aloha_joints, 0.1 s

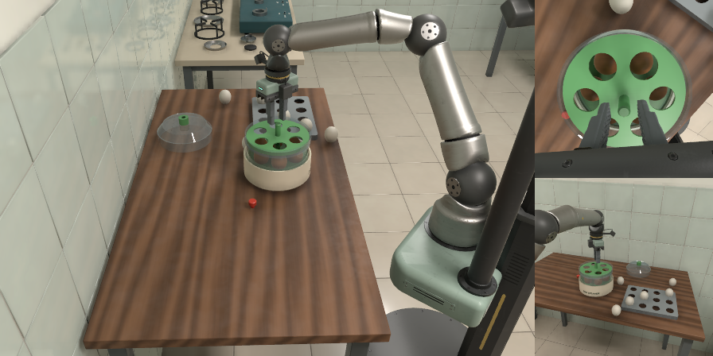R joints 30 35 66 84 -32 81 51, 558 118 190, 0 0 -100, -24 -97 0, 31. Torso joints 404. Base. Camera -155 1086 872, 49 -64 -60, -79 -61 0
[0.516, 0.613, 1.150, 1.473, -0.563, 1.413, 0.892, 0.28, 0.404, 0.000, 0.000, 0.000]

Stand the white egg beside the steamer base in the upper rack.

[0.450, 0.671, 1.099, 1.325, -0.591, 1.485, 0.847, 0.55, 0.404, 0.000, 0.000, 0.000]
